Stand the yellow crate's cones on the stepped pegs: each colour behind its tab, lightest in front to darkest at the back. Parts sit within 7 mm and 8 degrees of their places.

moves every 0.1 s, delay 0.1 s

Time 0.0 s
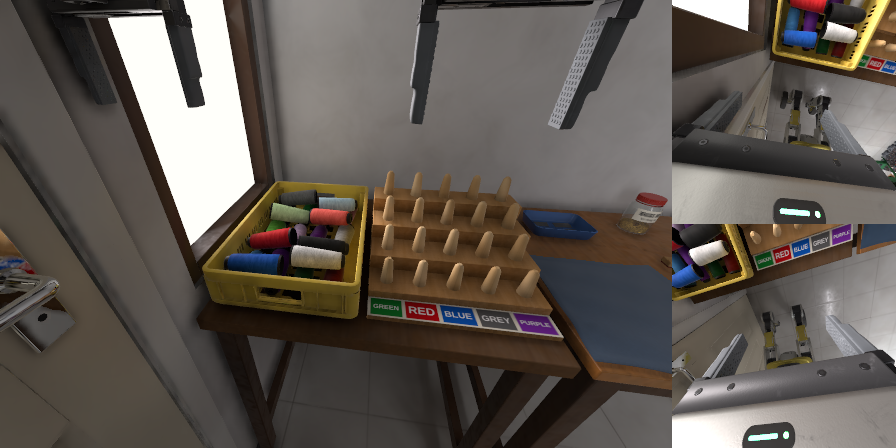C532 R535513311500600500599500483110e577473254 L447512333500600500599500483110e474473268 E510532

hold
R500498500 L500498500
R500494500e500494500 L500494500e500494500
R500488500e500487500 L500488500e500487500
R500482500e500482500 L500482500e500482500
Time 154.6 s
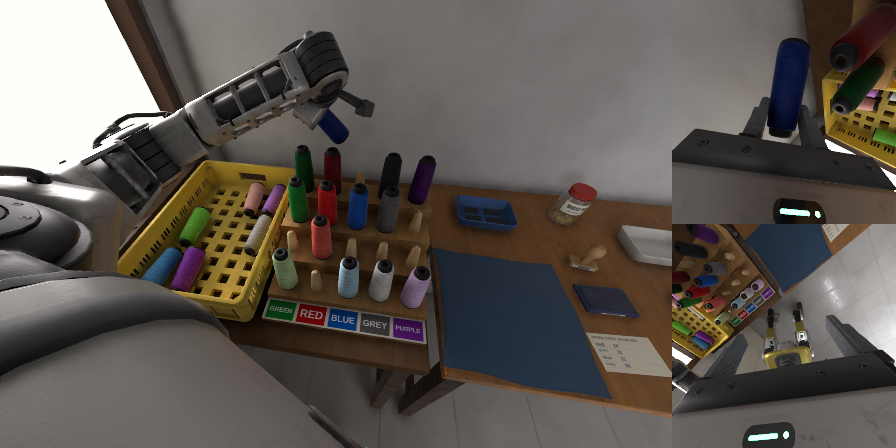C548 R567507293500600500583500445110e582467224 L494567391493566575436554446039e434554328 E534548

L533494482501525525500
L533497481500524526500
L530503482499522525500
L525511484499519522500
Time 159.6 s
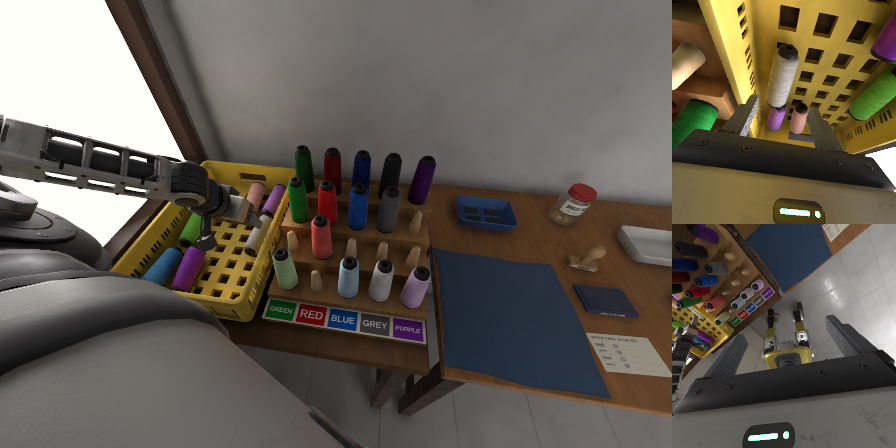C548 R567507293500600500583500445110e582467224 L445620357510590543403500523069e394525301 E534548

L501515499501501500500
L501531498
L501539498501501499500
L500539500
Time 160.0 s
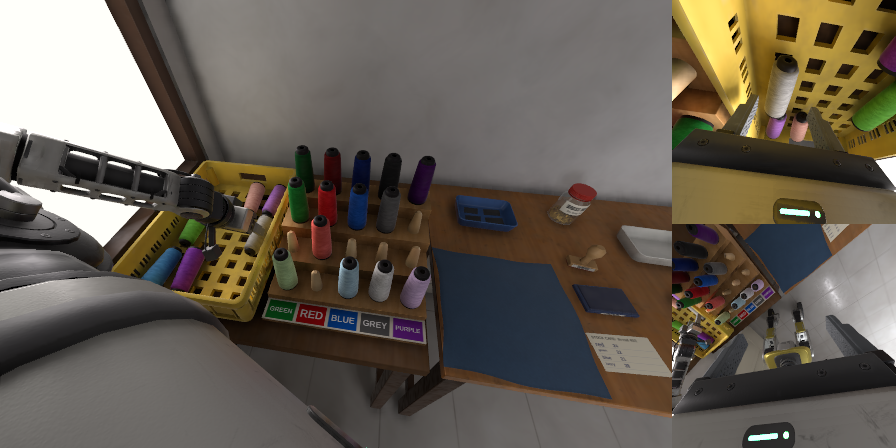C548 R567507293500600500583500445110e582467224 L446628357511589544403500524069e396529303 E534548

L500531501
L500522501
L500511500
hold
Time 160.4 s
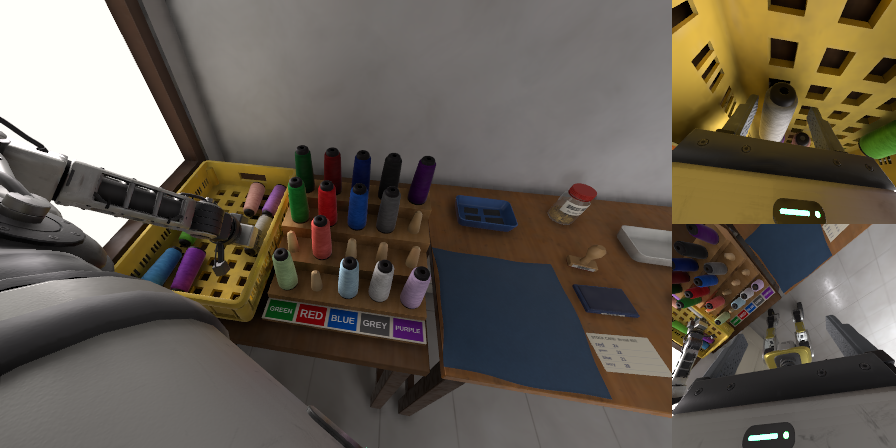C548 R567507293500600500583500445110e582467224 L446641357511589545403500524069e399537307 E534548

L500500500
L500500500500500500462
hold
hold
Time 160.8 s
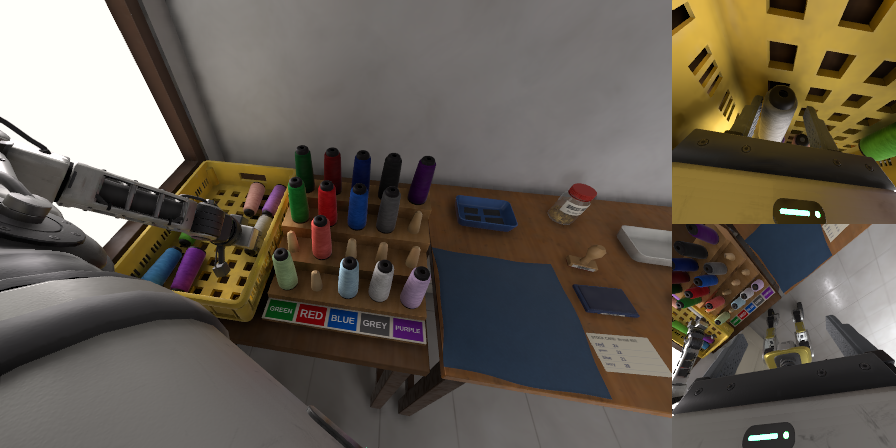C548 R567507293500600500583500445110e582467224 L446641357512589545403500524043e399538307 E534548

hold
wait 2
L500487500
L501472500500499500500
L504456500500495498500
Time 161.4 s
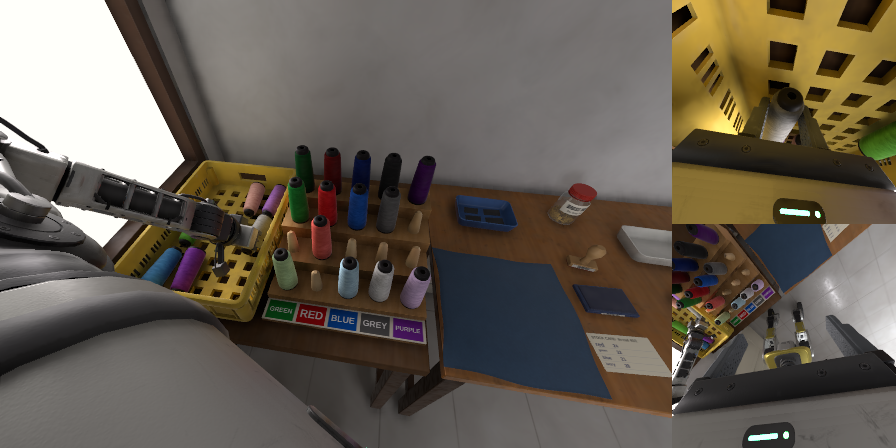C548 R567507293500600500583500445110e582467224 L446639357511589545403500524040e399536307 E534548

L507445499499490495500
L513441497498483491500
L518443496497477488500
L522449496496472486500
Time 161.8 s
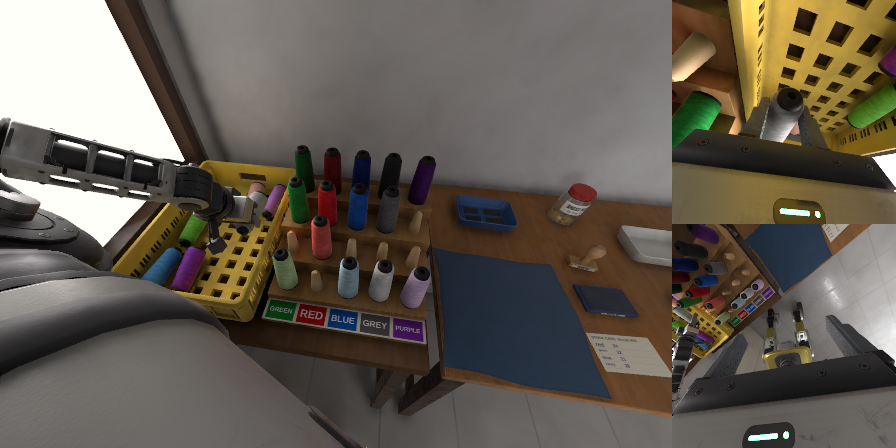C548 R567507293500600500583500445110e582467224 L449617356511589545401508509040e394524301 E534548

L526455495496469484500
L529461495496468483500
L531466495496467483500
L533470495496466483500
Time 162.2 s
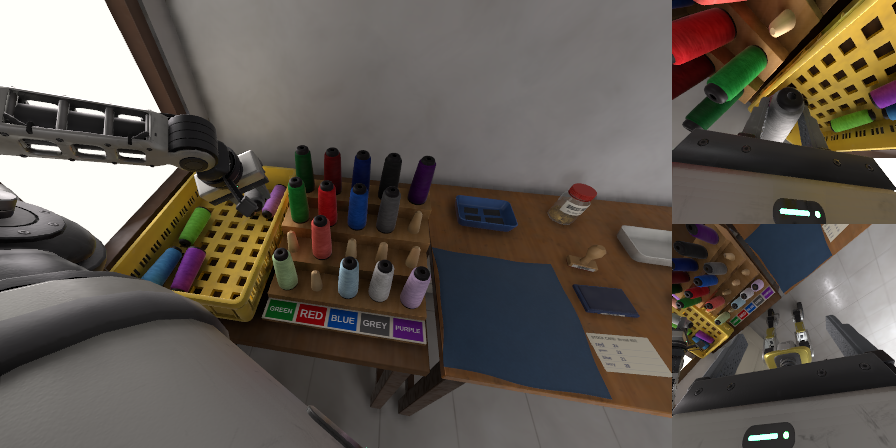C548 R567507293500600500583500445110e582467224 L460596354511589545412530463040e393522299 E534548

L535472494496466482500
L537475494497467482500
L539479493499467481500
L541482494500467480500e531524531
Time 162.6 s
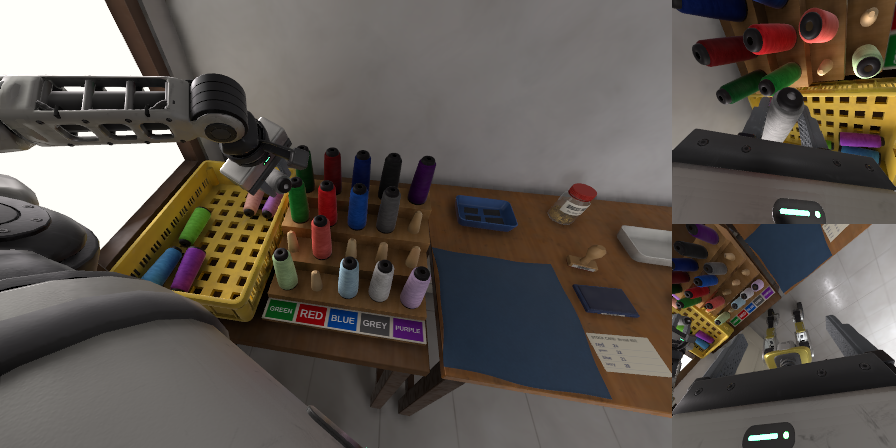C548 R567507293500600500583500445110e582467224 L475583351512588546452545425040e399531308 E534548

L541484494501468479500e536522530
L541487493502469477500
L540491492503469476500
L539495493503469475500
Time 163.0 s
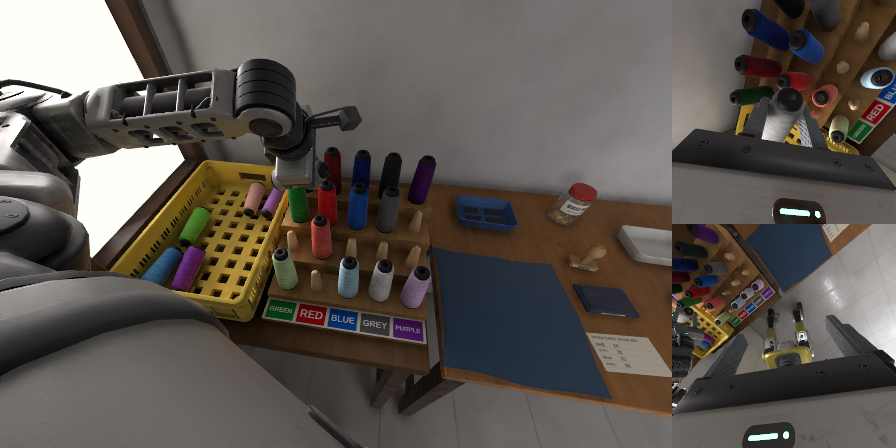C548 R567506293500600500583500445110e582467224 L493576349515583554508553416040e414542321 E534548

L538497493503471473500
L537500492503472471500
L536503491503473470500
L535507491504475469500
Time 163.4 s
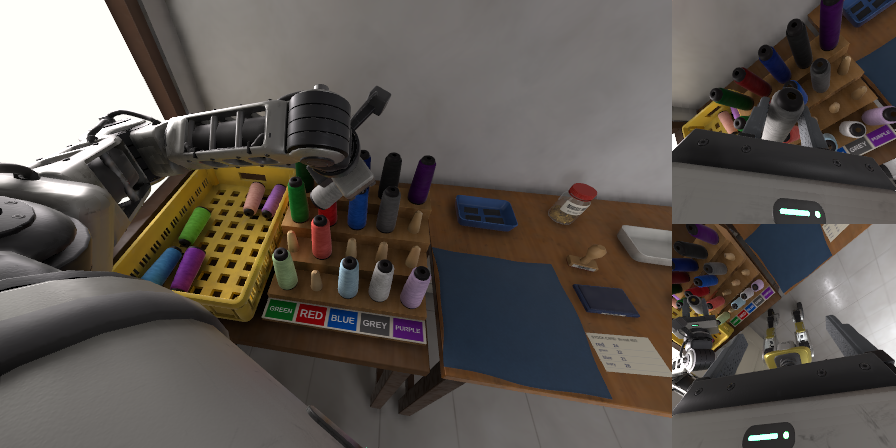C548 R567507293500600500583500445110e582467224 L510575345520573566563542434040e432554328 E534548

L534511491505478469500
L530517491508483471500
L526522491511487475500
L517525493510494484500e506521487
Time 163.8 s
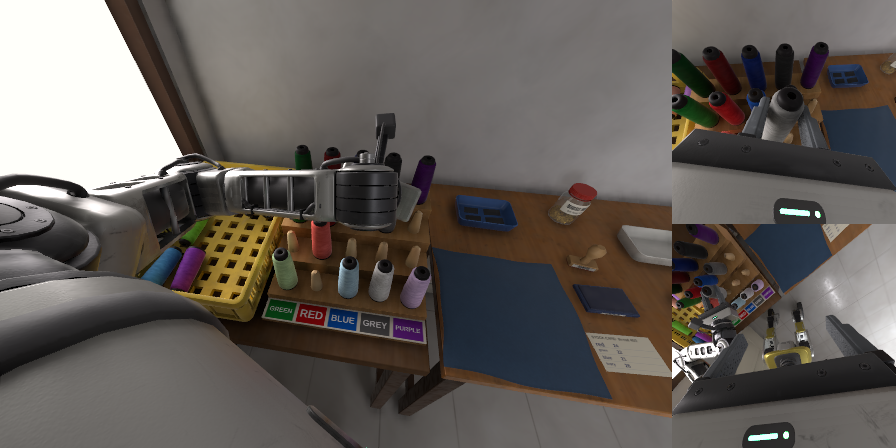C548 R567507293500600500583500445110e582467224 L525580342526556579592510463040e447569324 E534548

L507524497506499493500e498510492
L502515500
hold
hold
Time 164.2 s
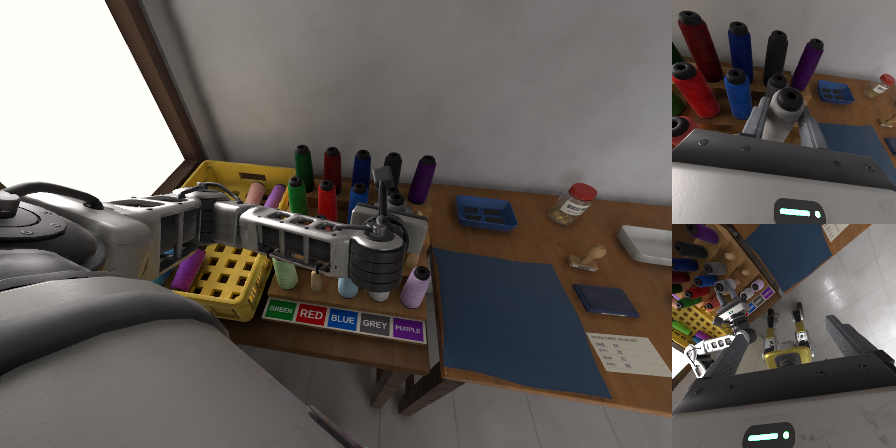C548 R567506293500600500583500445110e582467224 L530589340529544585595499469040e448575320 E534548

L499499500501500500500
L499499500
hold
L500502500
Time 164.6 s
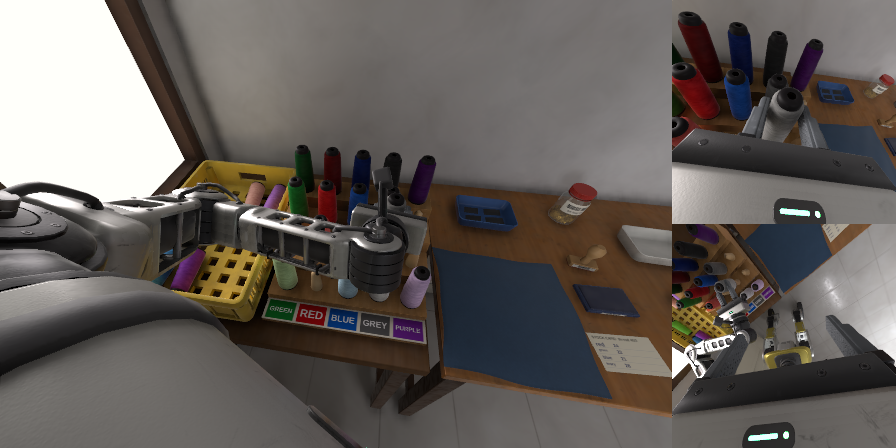C548 R567506293500600500583500445110e582467224 L530589340529543586595499469040e448575320 E534548

L500510500
L500520500
L500527500500500499500
L500529500
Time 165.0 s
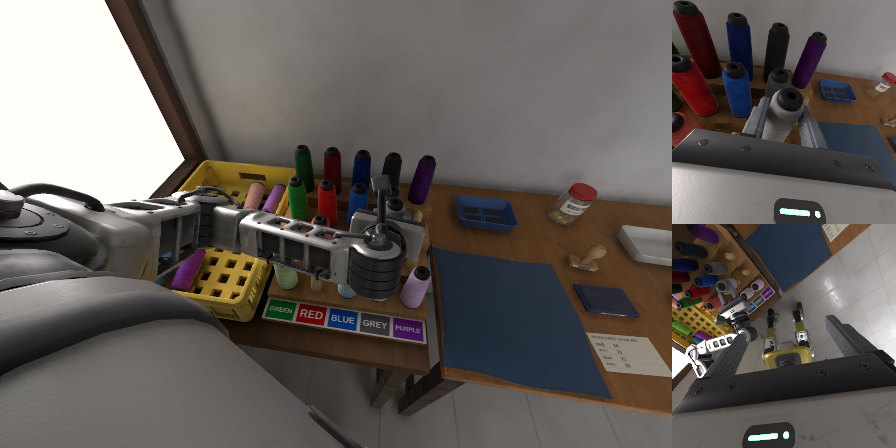C548 R567506293500600500583500445110e582467224 L530595340529543586595499469040e447578318 E534548

L500527500e498505495
L500522499499500500500e500503497
L500516500
L500512500500500500513
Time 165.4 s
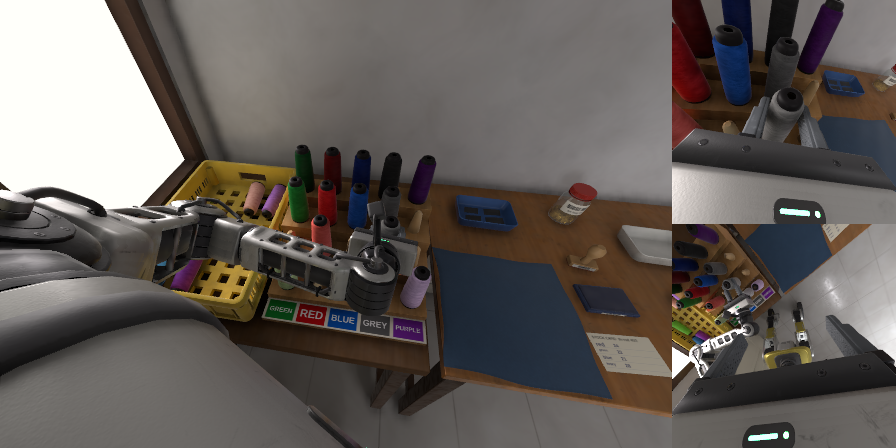C548 R567506293500600500583500445110e582467224 L530605340529543585595498469040e446579316 E534548

L500506500
hold
hold
hold
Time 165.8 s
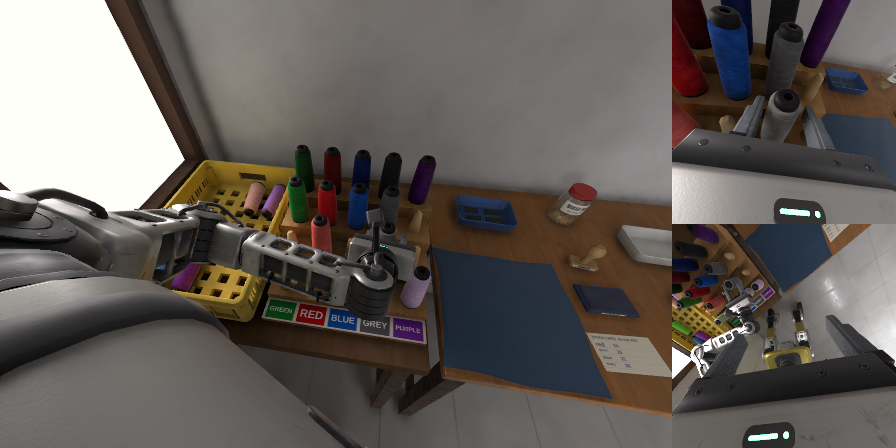C548 R567506293500600500583500445110e582467224 L530609340529543585595498469053e446580315 E534548

hold
L500500500
L500495500
L500486500
L498476501498500501500
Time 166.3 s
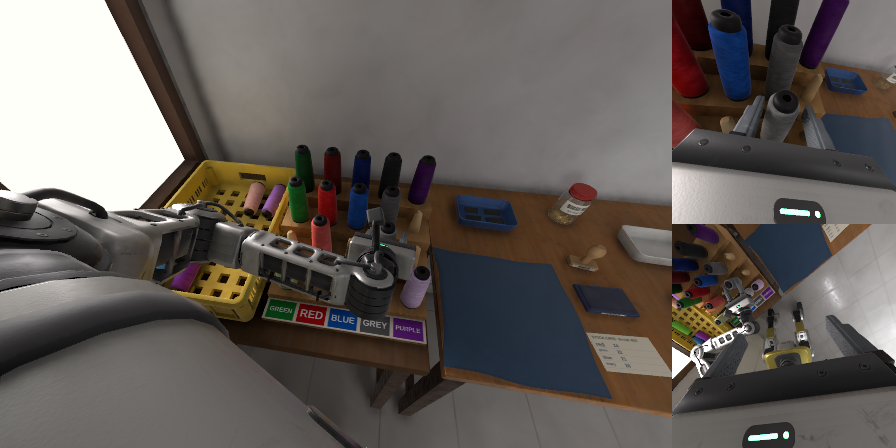C548 R567506293500600500583500445110e582467224 L530607340529543585595498469053e446580315 E534548

L495468504495499502500
L488465510490499503500e493480515
L479465517484499504500e484472517
L468469523481498504500e473468514
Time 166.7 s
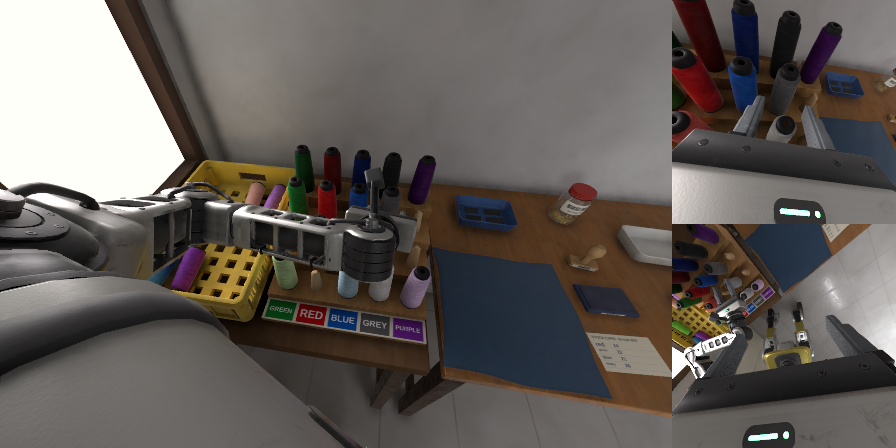C548 R567507293500600500583500445110e582467224 L526593343527554580595498470053e444575320 E534548

L458476525479496504500e464467509
L451483524478496503497e457466501
L447489524480495502500e453465494
L444495524481495503500
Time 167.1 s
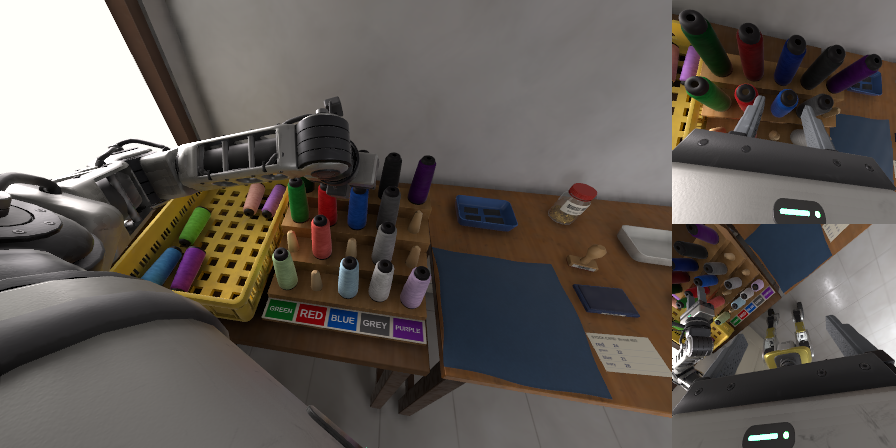C548 R567507293500600500583500445110e582467224 L507583354520577561597494476050e429561323 E534548

L444499525482495503500
L445504526484495503500
L445508527484495503500
L446512528484495503500
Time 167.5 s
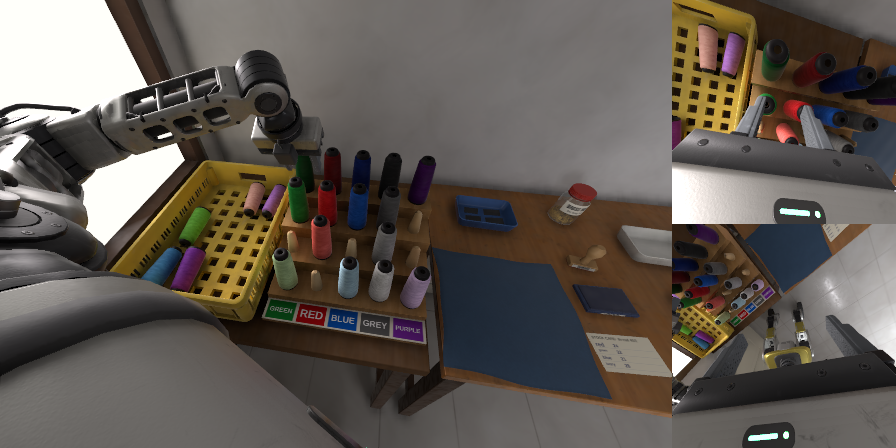C548 R567507293500600500583500445110e582467224 L482583365512591540599493485050e410546317 E534548

L449516529485495504500
L450519530486495504500
L452524530487496504500
L454530530489498504500
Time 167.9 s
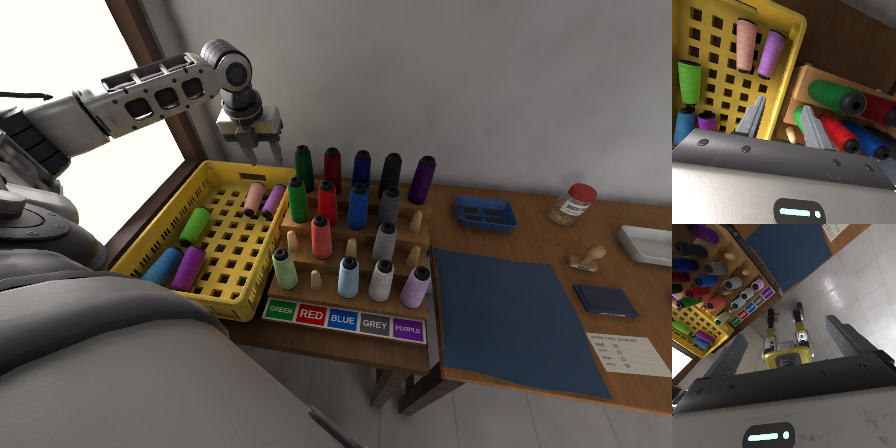C548 R567507293500600500583500445110e582467224 L459590378506598519600495494050e406542315 E534548

L457535529491499504500
L464540526493499504500
L472545522495500503500
L482543516498500502500
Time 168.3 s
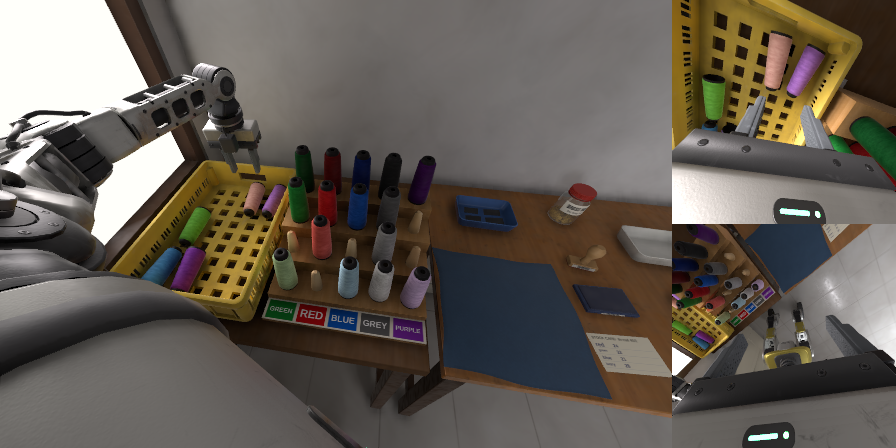C548 R567507293500600500583500445110e582467224 L442607390501600505600499497050e414549319 E534548

L491536509
L497523504
L499510501
hold
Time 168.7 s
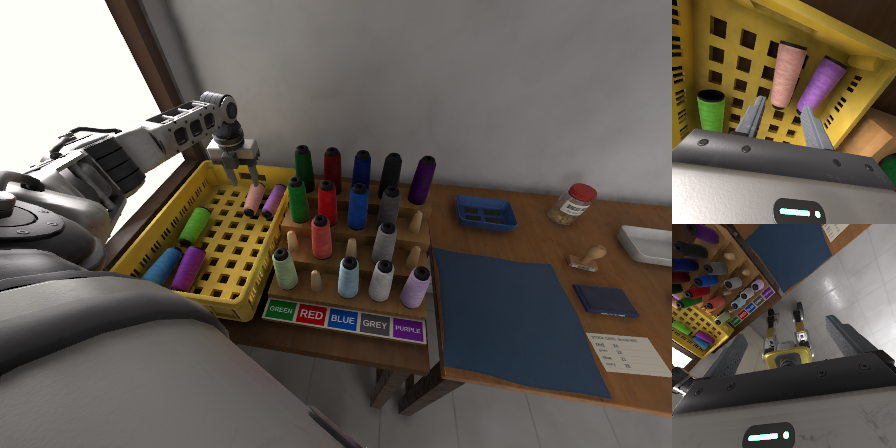C548 R567507293500600500583500445110e582467224 L438620393501600504600500497050e420555321 E534548

hold
hold
L500516501500501500500
L500533501
L501541501
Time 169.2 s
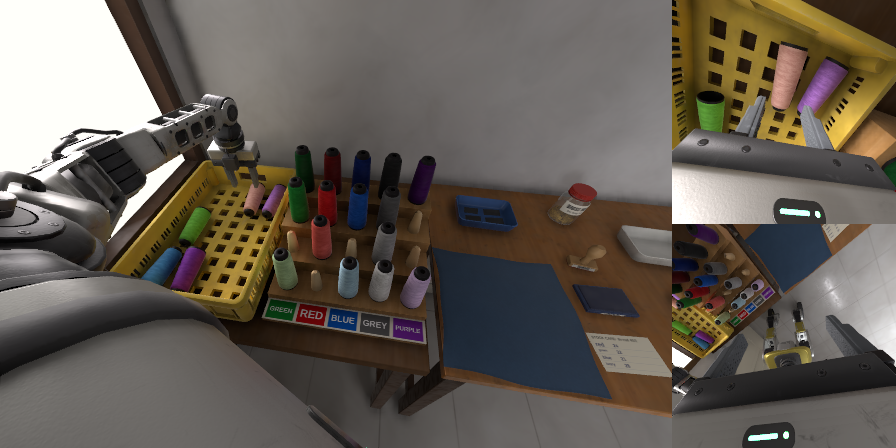C548 R567507293500600500583500445110e582467224 L437622393500600505600500496050e421556322 E534548

L500539502
L500532502
L501522501
L500511501
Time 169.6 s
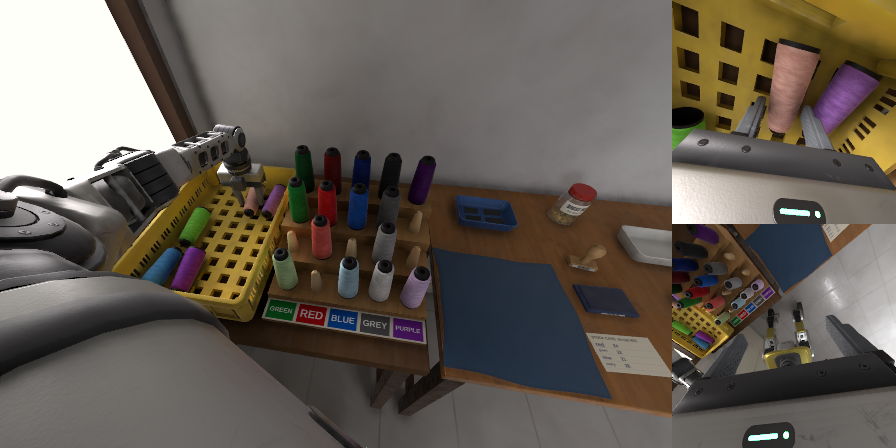C548 R567507293500600500583500445110e582467224 L438639394500600504600500496050e430562323 E534548

hold
L500500500
L500500500500500500482
hold
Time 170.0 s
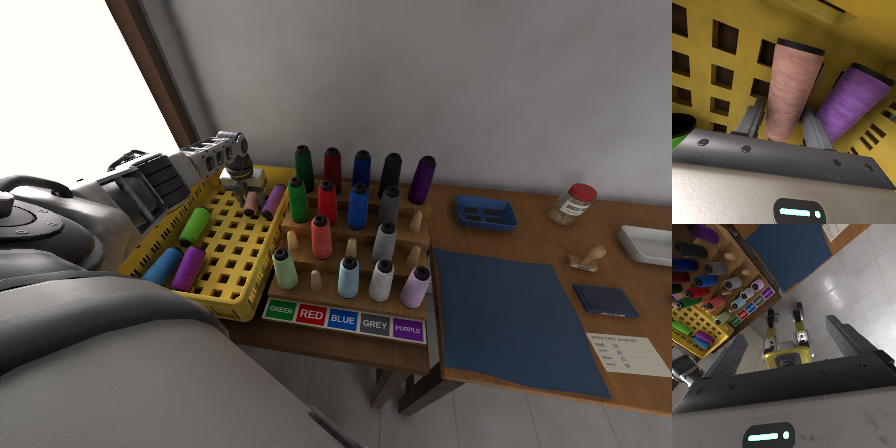C548 R567507293500600500583500445110e582467224 L438642394500600504600500496050e433563324 E534548

hold
hold
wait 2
L500488499
L499476497501500500500e474489495
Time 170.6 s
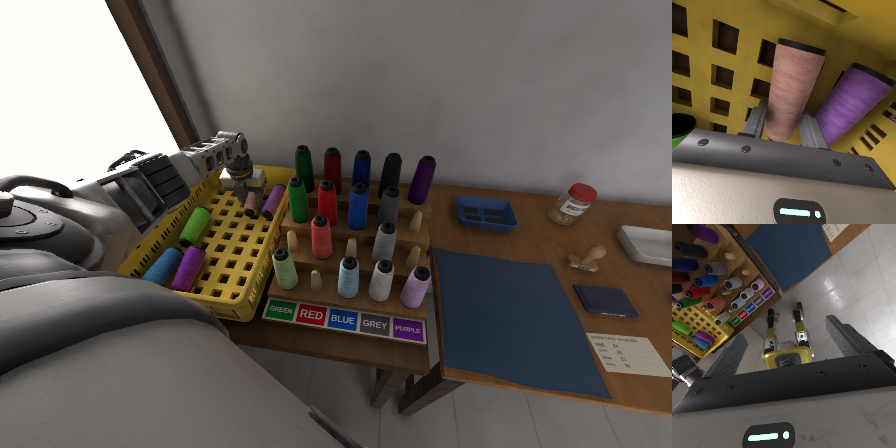C548 R567507293500600500583500445110e582467224 L438642394500600504600500496041e433563324 E534548

L497469491502500500500
L497467485503501501500
L497468481507503502500
L497471478510505502500
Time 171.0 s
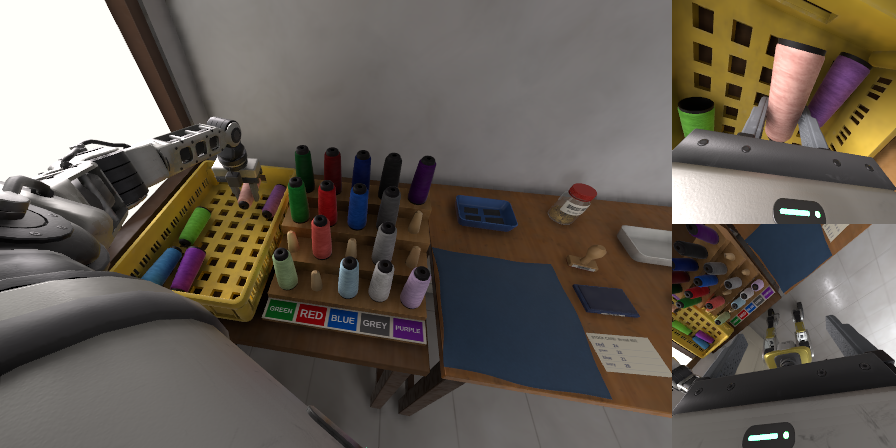C548 R567507293500600500583500445110e582467224 L437630390499600508600501495041e418557319 E534548

L498472476513510504500
L500472475516515507500
L503472474518520510500
L505472472519524513500
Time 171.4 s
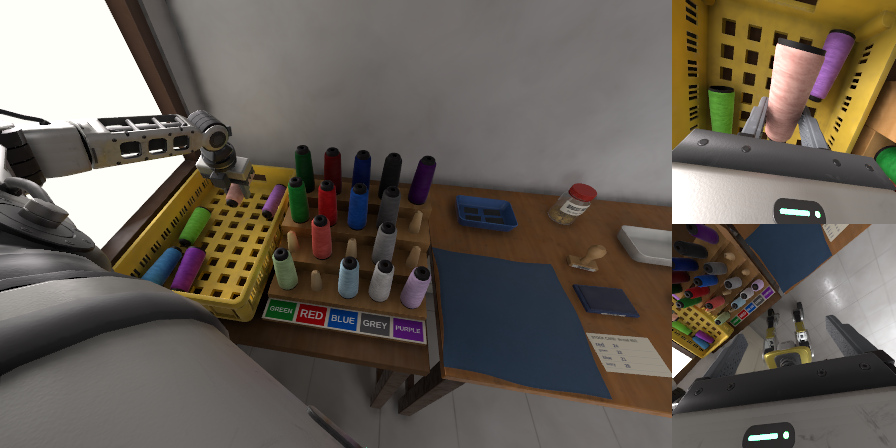C548 R567507293500600500583500445110e582467224 L436617380494596528598511482041e401540309 E534548

L508472473518527516500
L511473475516528519500
L512474478515527523500
L514475480515526525500
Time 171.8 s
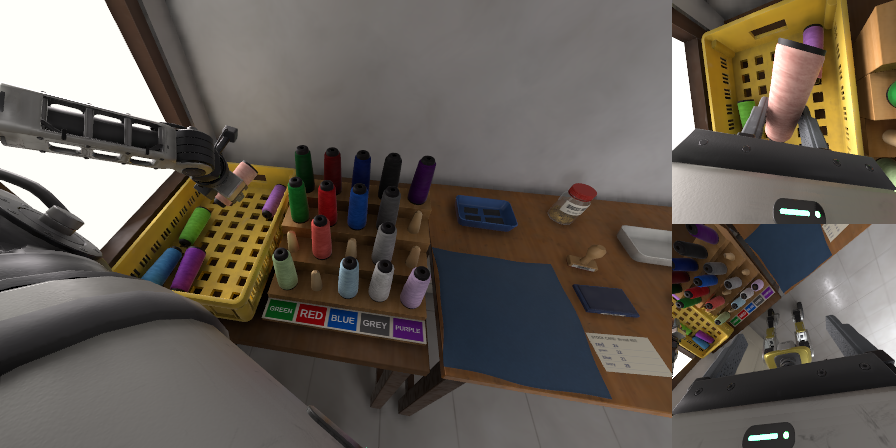C548 R567507293500600500583500445110e582467224 L439605369489582556578542453041e397519303 E534548

L517476482515524527500
L520476483515522528500
L523477484514520530500
L525478485514518531500
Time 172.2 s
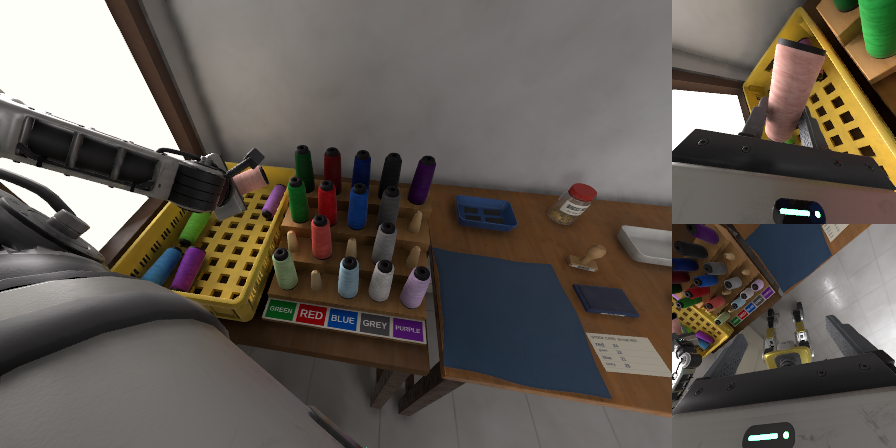C548 R567507293500600500583500445110e582467224 L446594360485561577533577445041e397519304 E534548

L527480485513516532500
L528482485513513532500
L529485483512511532500e518568502
L530487481511509533500e525563502
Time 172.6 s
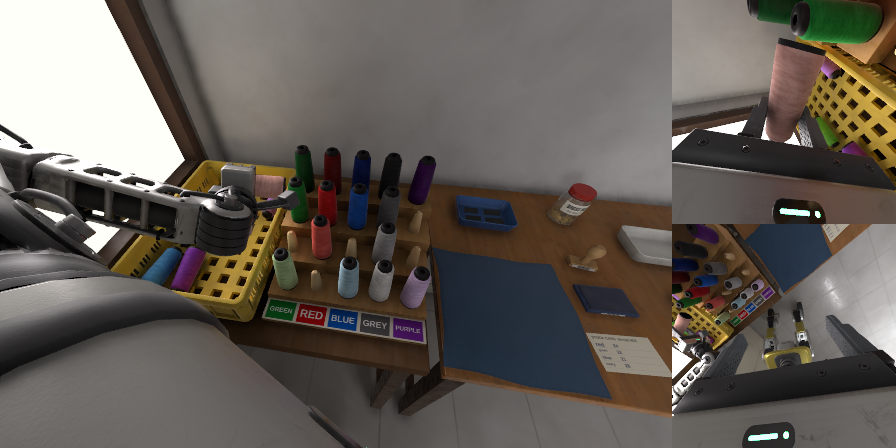C548 R567507293500600500583500445110e582467224 L459584352482534592473589462041e401550307 E534548

L532488478510508535500e530560499
L532491476509506537500e531562486
L530495474506505538500e530560474
L527499472504503538500e528551470
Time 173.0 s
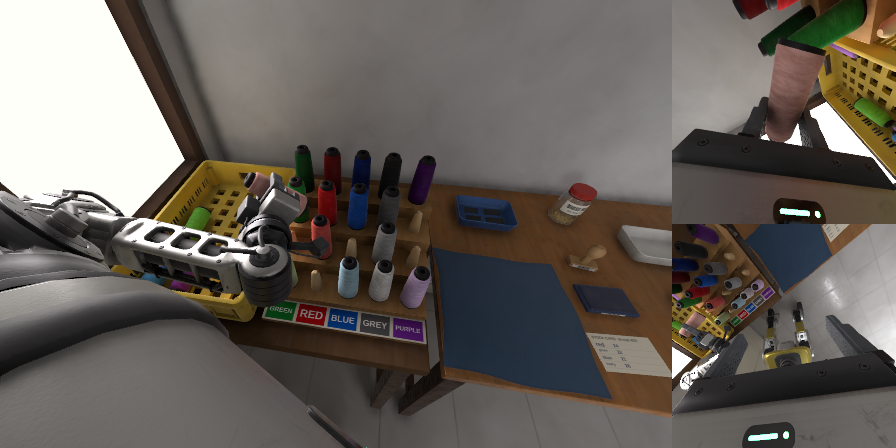C548 R567507293500600500583500445110e582467224 L472580343480513597432570477041e412570304 E534548

L527506471502502538500e527543467
L528515473499502537500e525538460
L525528480497501531500e520531456
L521539488497500523500e515522457
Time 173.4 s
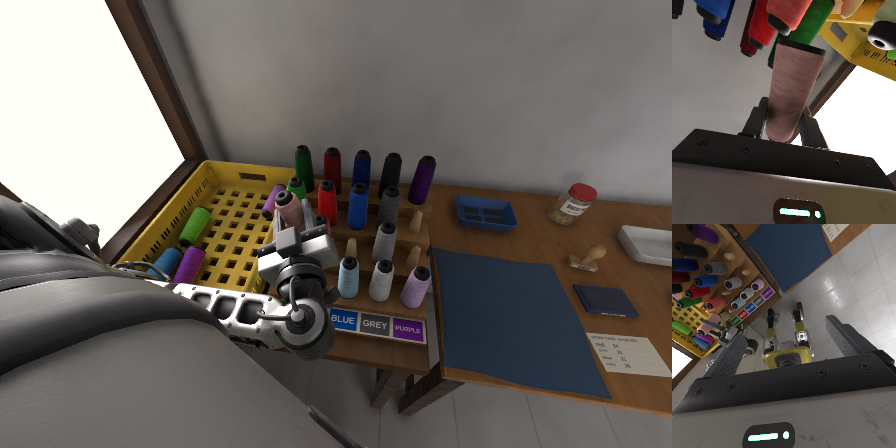C548 R567507293500600500583500445110e582467224 L484583331480501598405522481041e424591289 E534548

L514538495498500513500e509514464
L507530499e504508472
L502517501e501504484
hold
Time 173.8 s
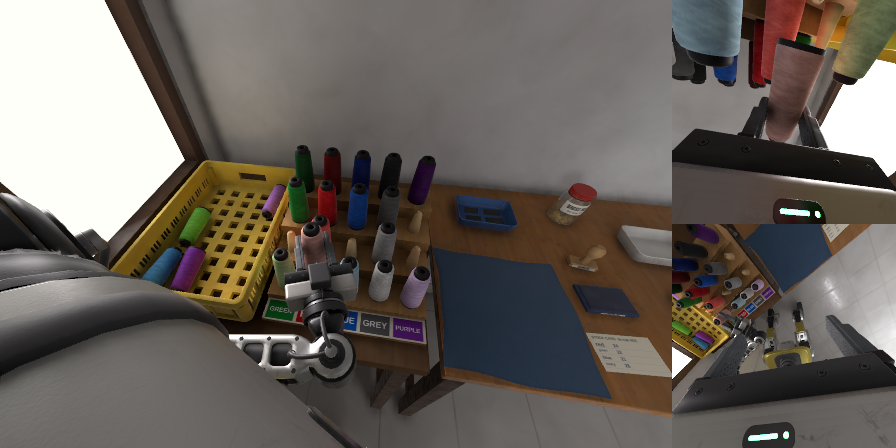C548 R567507293500600500583500445110e582467224 L490600328480499598402500480041e429598272 E534548

L500500500
hold
L500501500
L500510500e500501492
L500520500e501502485
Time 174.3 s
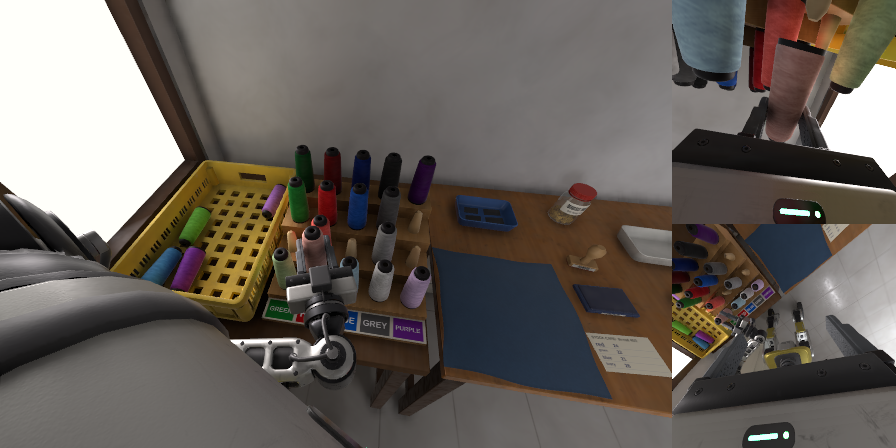C548 R567507293500600500583500445110e582467224 L490600328480499598402500480041e429598272 E534548

L500527499e502502488
L500530500e503502494
L500527500
L500522500499500501500
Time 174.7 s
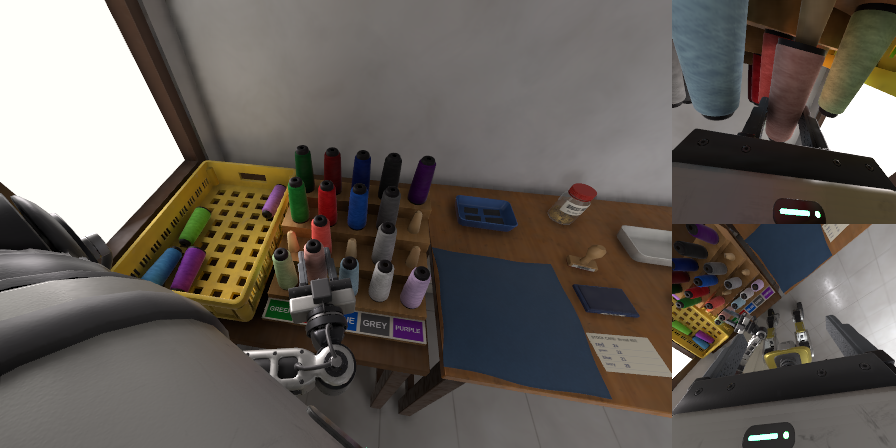C548 R567507293500600500583500445110e582467224 L490613328480499598402500480041e431599267 E534548

L500516500
L500511500500500500513
L500506500
hold
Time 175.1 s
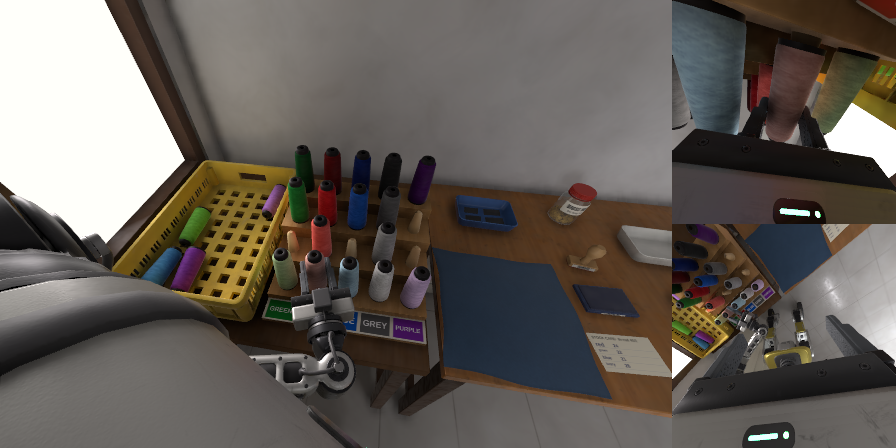C548 R567507293500600500583500445110e582467224 L490619328480499598402500480051e432600266 E534548

hold
hold
hold
L500489500
L500477501500500499500
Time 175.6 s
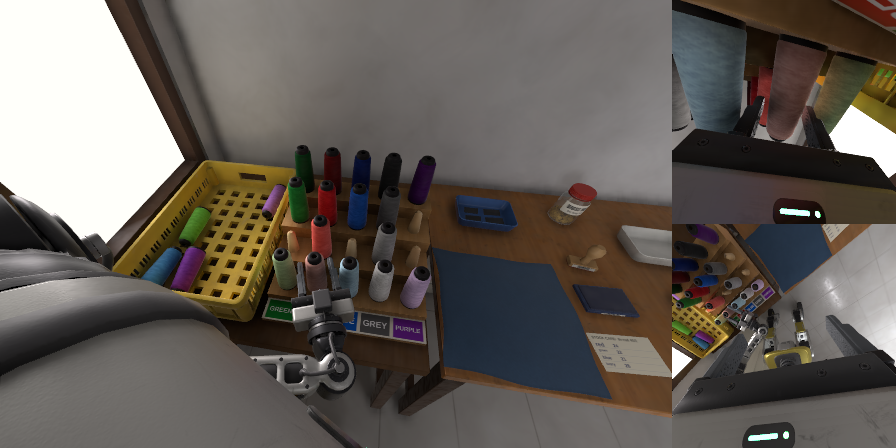C548 R567507293500600500583500445110e582467224 L490619328480499598402500480054e432600266 E534548

L498468503500500497500
L495462506501500494500
L489460514502500485500
L482462521502500476500
